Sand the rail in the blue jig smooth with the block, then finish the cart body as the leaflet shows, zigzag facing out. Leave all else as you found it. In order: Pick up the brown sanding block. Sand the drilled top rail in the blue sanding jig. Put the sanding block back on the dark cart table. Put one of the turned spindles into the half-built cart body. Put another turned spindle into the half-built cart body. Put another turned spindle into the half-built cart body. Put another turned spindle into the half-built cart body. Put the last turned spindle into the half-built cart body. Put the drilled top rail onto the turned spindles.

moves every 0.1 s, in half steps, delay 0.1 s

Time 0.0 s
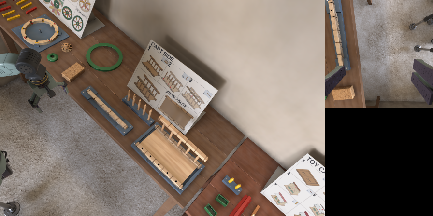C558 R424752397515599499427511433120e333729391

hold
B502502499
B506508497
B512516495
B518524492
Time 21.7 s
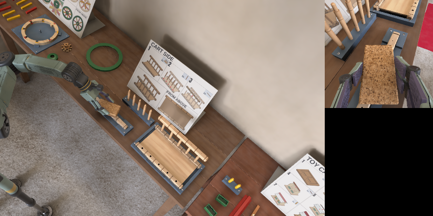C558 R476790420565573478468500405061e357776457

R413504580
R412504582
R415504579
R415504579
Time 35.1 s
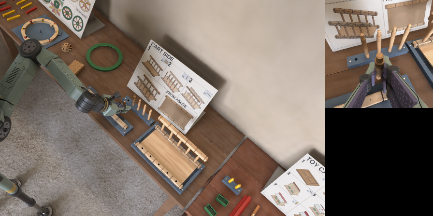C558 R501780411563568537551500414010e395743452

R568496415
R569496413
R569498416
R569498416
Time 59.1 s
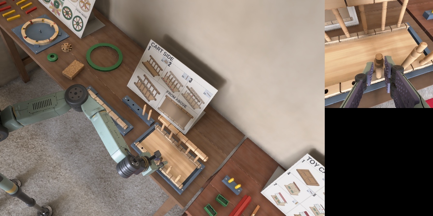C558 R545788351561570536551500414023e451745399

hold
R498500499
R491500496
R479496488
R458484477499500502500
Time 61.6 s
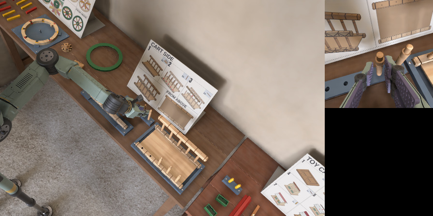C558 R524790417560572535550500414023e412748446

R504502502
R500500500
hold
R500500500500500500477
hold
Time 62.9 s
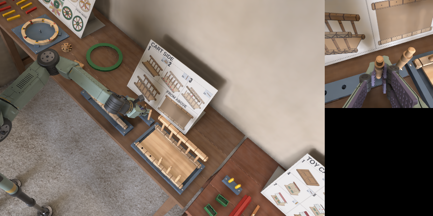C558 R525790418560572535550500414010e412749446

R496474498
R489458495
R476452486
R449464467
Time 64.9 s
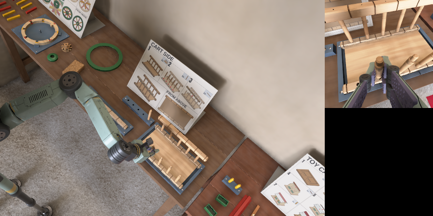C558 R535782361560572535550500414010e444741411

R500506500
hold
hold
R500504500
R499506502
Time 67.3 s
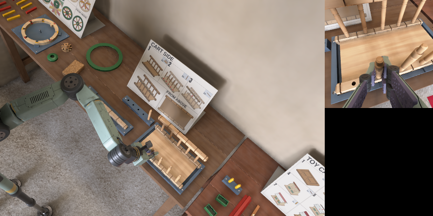C558 R536788360560572535550500414011e445744412

hold
R498500499
R491500496
R481496489
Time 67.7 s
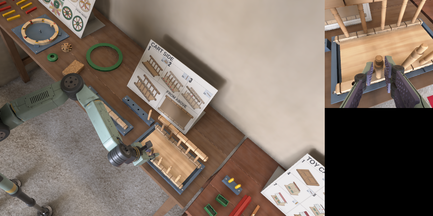C558 R535788360560572535550500414023e445744412

R461484479
R445474476
R430472502
R431478538
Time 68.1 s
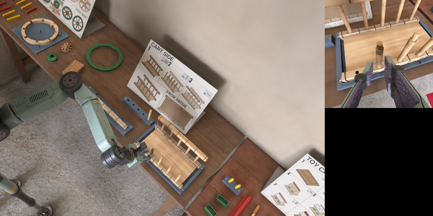C558 R528785357560572535550499413023e444742413

R443484572501498503500
R461492594
R485498608
R502502610499500502500
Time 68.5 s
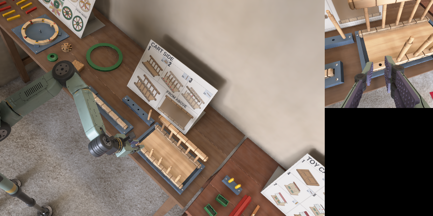C558 R517782369560572535551500414023e434739425

R511504612
R512504613499500502500
R517508604
R525512594
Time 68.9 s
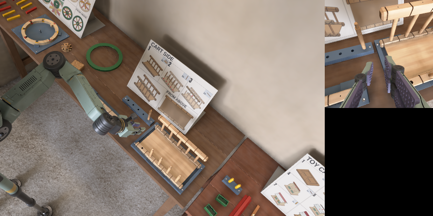C558 R518782392559573535550500414023e421741438

R539524572
R548530552
R547530532
R538522523
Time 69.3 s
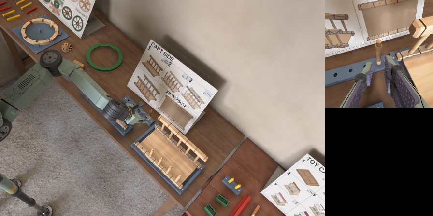C558 R525786407559573534550500414023e418746442

R526516515
R518512509
R509506504
R504502500
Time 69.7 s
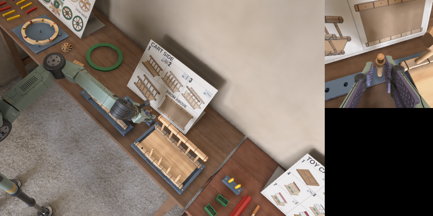C558 R531790411559573535551500414023e420748440

hold
hold
R500500500500500500477
hold
hold
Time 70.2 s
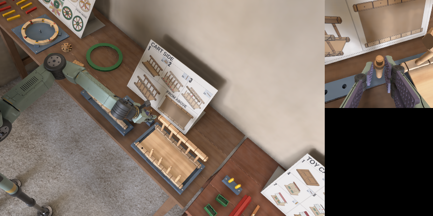C558 R532791411559573535550500414023e421749440

hold
hold
hold
hold
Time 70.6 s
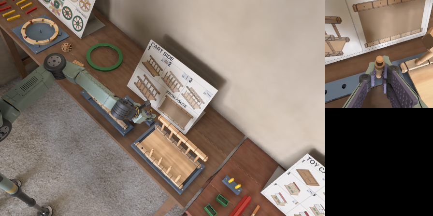C558 R532791411559573535550500414010e421749440

hold
R499496502
R500488500
R496474498
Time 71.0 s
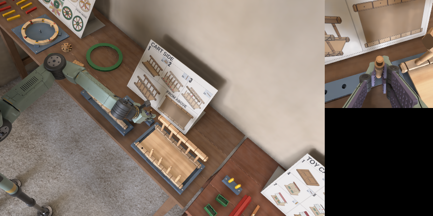C558 R532790411559573534550500414010e421749440

R487458494
R472450484
R446460465
R433480445
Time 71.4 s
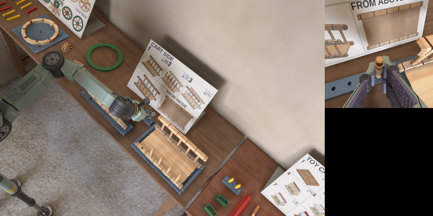C558 R529783410559573535550500414010e419745440

R447490421
R474492403
R504490391
R524490391
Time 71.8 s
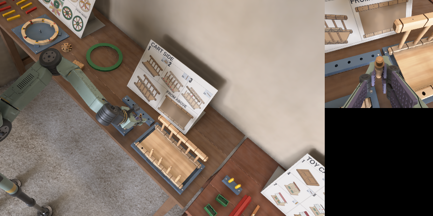C558 R519780395559573535550500414010e420741439

R529492403
R525498416
R518512440
R511522463
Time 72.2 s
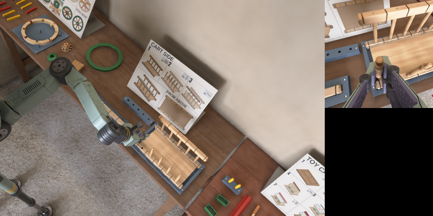C558 R524778375558573535551501414010e433738426

R507528481
R503524490
R502514496
R501504498
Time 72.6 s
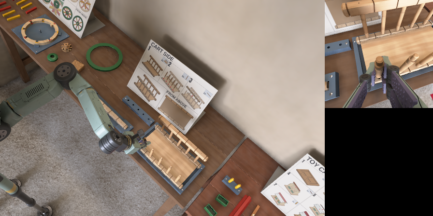C558 R525783370559573535551500414010e437740422

hold
hold
R498504499
R497508501
R497516501
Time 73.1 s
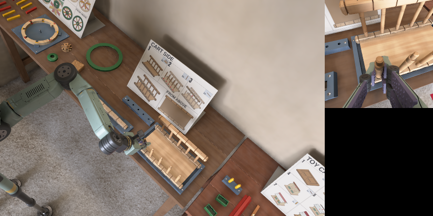C558 R525784370559573535551500414010e437741422

R499520502
R500520500
R500518500
R500512500
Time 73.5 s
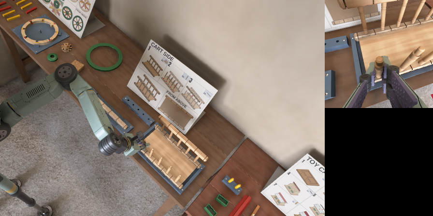C558 R525787370559573535550500414010e437742423

R500508500
R500506500
hold
hold
R500500500
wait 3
R500500500500500500513
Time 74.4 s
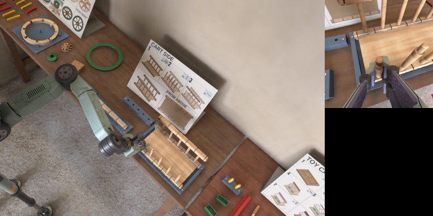C558 R525788370559573535551500414010e437743423

hold
hold
hold
hold
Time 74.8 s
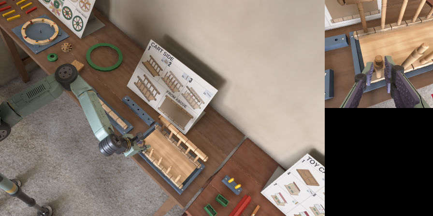C558 R525788370559573535551500414023e437743423

hold
R498500499
R490498493
R476492486
R459480476
R444472478500504500500
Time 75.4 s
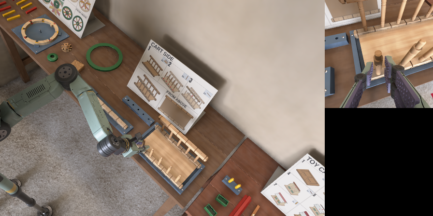C558 R523788368559573535550500414023e437742423

R437466496500514500500
R439466521500526500500
R446470543499534502500
R452476554499538502522
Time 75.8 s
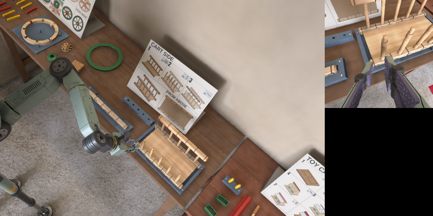C558 R511781367562573529542500409023e430739429

R455482561499540502500
R457488561500540500500
R458496564500538500500
R460500565500538500500
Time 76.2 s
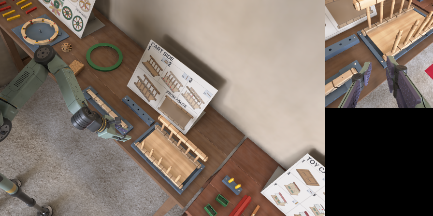C558 R501777379567573511515500401034e409743446

R462502566500538500500
R462502566500538500500
R462504566500538500500
R462504566500540500500
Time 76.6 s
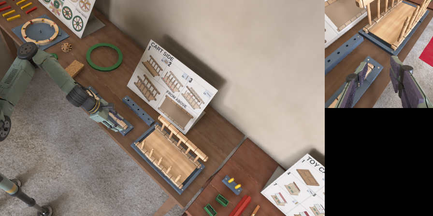C558 R493777392568573492488500401045e386754456

R462504566500540500500
R462504564500538500500
R462506564502538501500
R462506566502538501500e466552497
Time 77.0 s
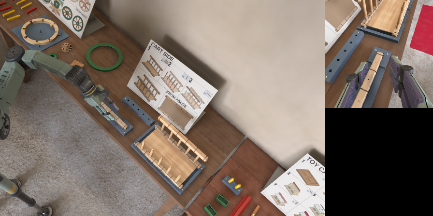C558 R485778406563573474461500408045e370766458

R460508565500538500500
R463518558500536500500
R476544541501528503500
R487562523501516503500
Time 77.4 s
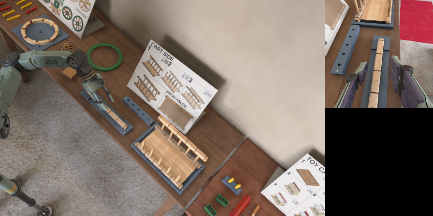C558 R477780419554572458438500421045e364777458

R497562507
R500548500502502501500
R501536498
R501524498
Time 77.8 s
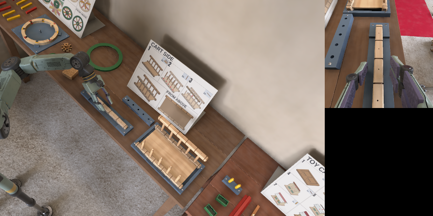C558 R475791421550573454433500426045e362784456

R500510500
R500502500
hold
R500500500
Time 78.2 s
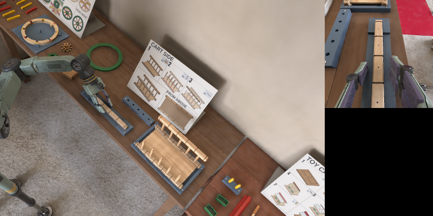C558 R475794421550573454432500426045e362785456

R500500500500500500460
R500500500500500500460
R500500500500500500460
R500500500500500500460
hold
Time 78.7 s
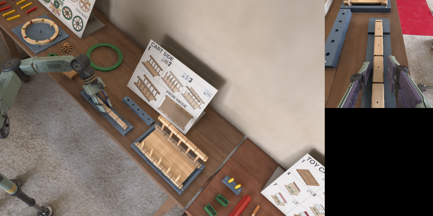C558 R475794421550573454432500426030e362785456

hold
hold
hold
hold
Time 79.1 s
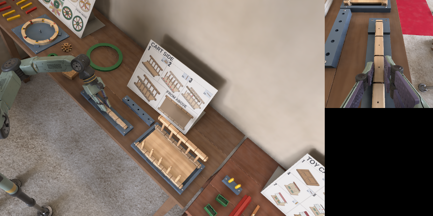C558 R475794421550573454432500426020e362785456

hold
R500496500
R500486500
R501470498
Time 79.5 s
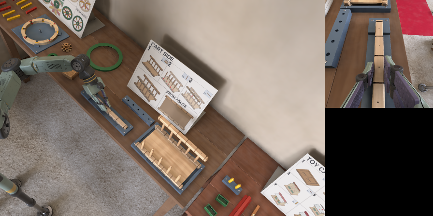C558 R475794421550573454432500426020e362785456

R505448494
R516434485
R531422473
R546416460
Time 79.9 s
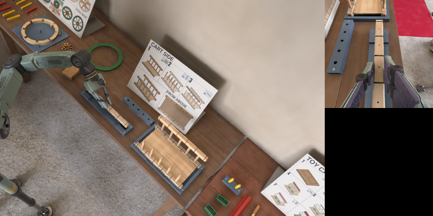C558 R477783419550574454432500426020e365779457

R552414452
R557416447
R561424443
R567442435
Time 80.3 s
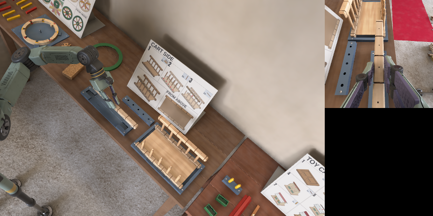C558 R488766409550574454432500426020e379765458

R573466427
R576484421
R578496420499498497500
R578500417
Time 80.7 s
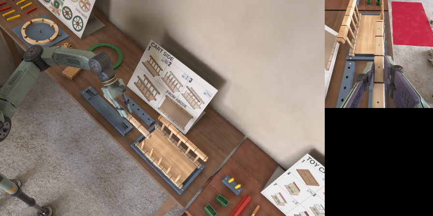C558 R503759394550574454432500426020e396755454

R577502419
R578500417e587486453
R578502420e582484449
R578502420e581484443
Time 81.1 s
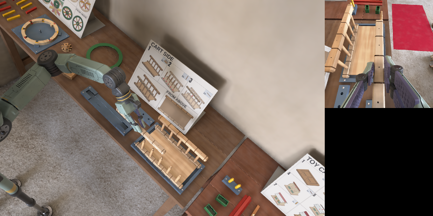C558 R519759377550573454433500426020e413750445

R578502420
R576502421
R563506433
R553508446
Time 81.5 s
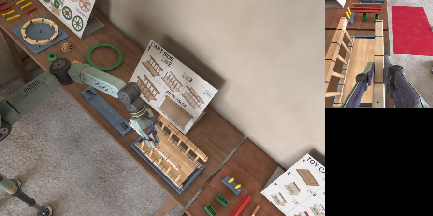C558 R535759360550573454433500426020e429747433

R540514464
R527518475
R518520486
R511518490
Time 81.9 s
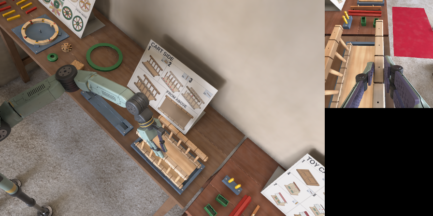C558 R542762353551573454433500426020e437747424

hold
R501504498
hold
hold
R500502500
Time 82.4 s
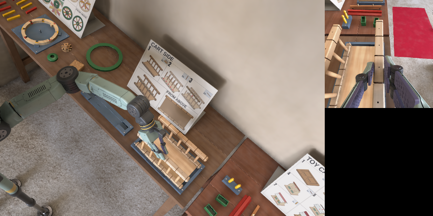C558 R544764352551573454433500426020e438748423

R500506500
R500514500
R500518500
R500518500
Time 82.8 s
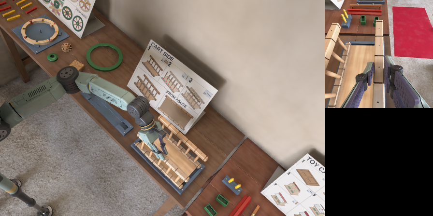C558 R544766352551573454433500426020e438748424

R500516500
R500512500
R500510500
hold
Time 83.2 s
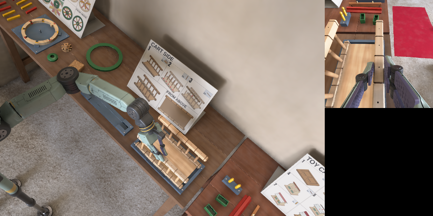C558 R544768352551573454433500426020e438750424

hold
R500500500
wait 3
R500502500500500500520
hold
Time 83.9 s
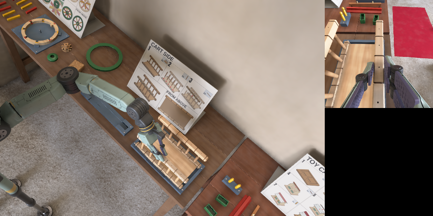C558 R543768352551573454433500426020e438750424

hold
hold
hold
hold
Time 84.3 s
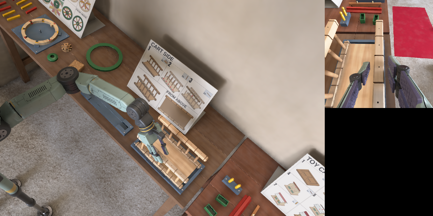C558 R543768352551573454433500426040e438750424

R500496500500500500520
R499490502
R495476506502500501540
R490452511502500501540
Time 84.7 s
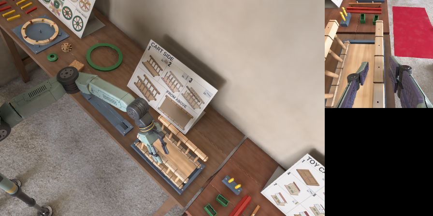C558 R543768352551573454433500426045e438750424

R481430517500500500538
R471416528
R463414535
R463420535
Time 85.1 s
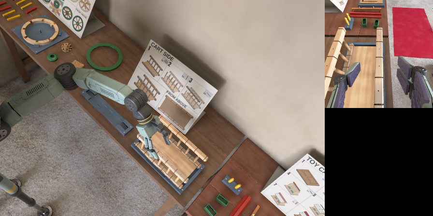C558 R540755356551573454433500426078e435743425

R469436527
R480456519
R490478511
R496490505
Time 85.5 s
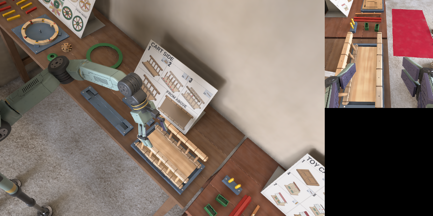C558 R533741362551573454433500426090e431737428

hold
hold
hold
hold
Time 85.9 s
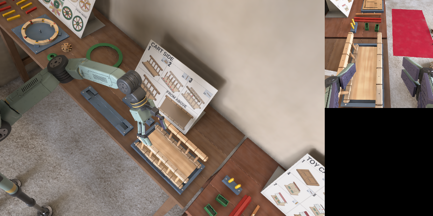C558 R533740362551573454433500426090e430736428

hold
hold
hold
hold
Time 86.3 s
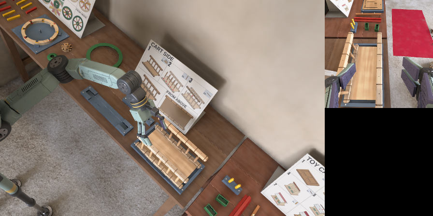C558 R533740362551573454433500426090e430736428

hold
